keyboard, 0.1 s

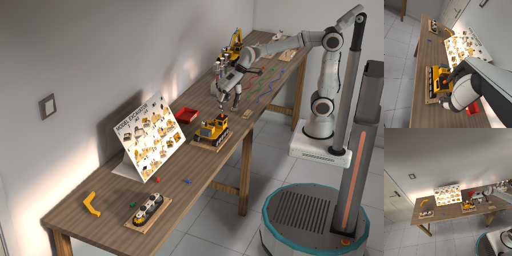R 190 1271 2261, 0 100 1, -85 0 -53, 34, tips 21 28 177, 21 105 178, 9 62 106, -14 57 94, -30 55 84. Base. Camera 1447, 0 53 85, 100 0 0

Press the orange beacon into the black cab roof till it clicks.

-
